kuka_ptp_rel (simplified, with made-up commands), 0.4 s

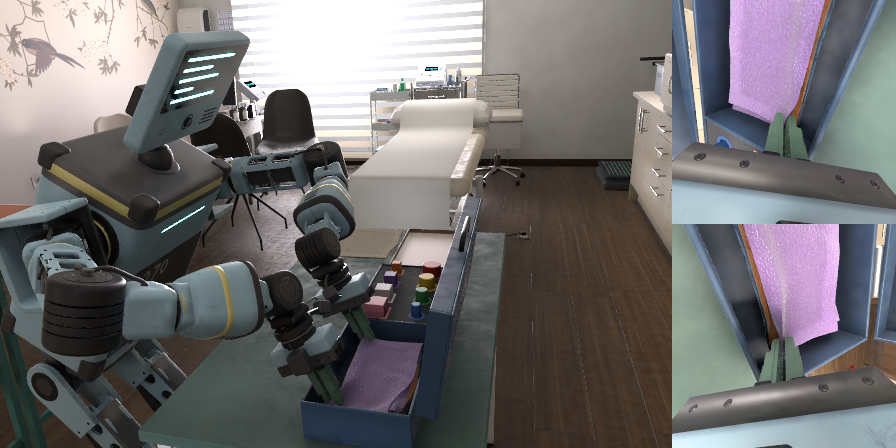R joints 128 47 -112 113 -116 65 -15, 555 -221 58, 43 -1 -90, 90 -1 43, 6. L joints 128 9 -110 94 -110 69 1, 559 -6 59, 43 0 -90, -90 1 -43, 4. Torso joints 375. Base. Camera 840 -1014 654, -29 90 -32, 95 29 -7

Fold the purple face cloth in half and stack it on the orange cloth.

R: PTP_REL {A1 0.08, A2 0.04, A3 0.07, A4 0.04, A5 0.10, A6 0.09, A7 -0.03}
R: GRIP(9.0)
L: PTP_REL {A1 -0.03, A2 0.01, A3 0.04, A4 -0.06, A5 0.12, A6 0.02, A7 -0.12}
L: GRIP(19.4)
